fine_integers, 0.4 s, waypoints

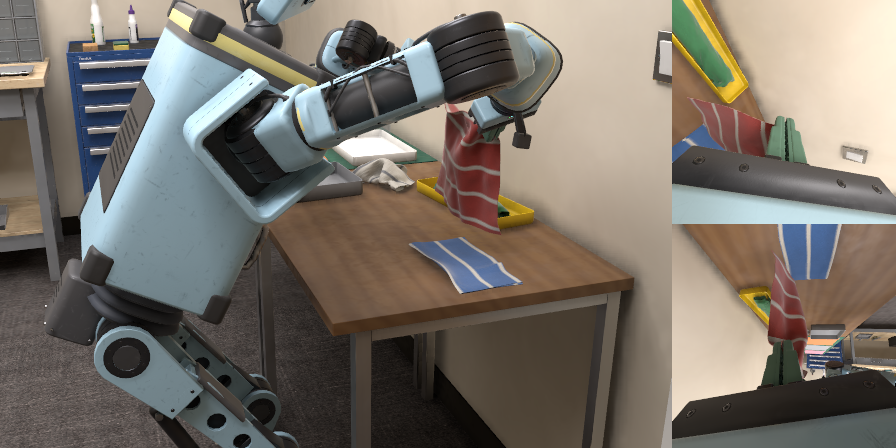R 527 -92 1049, 17 74 -65, -97 1 -25, 2. L 532 130 1093, 85 -20 -49, 35 -47 81, 2. Base. Camera -175 -1351 1381, 28 90 -34, 95 -31 -1
52668,-9196,104933,-17315,15668,5203,190,53211,13013,109324,20023,10398,10109,156,0,0,0

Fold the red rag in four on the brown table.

53355,-11429,107739,-17721,15425,3392,22,53204,12362,107490,18766,12628,9260,168,-5,-5,0
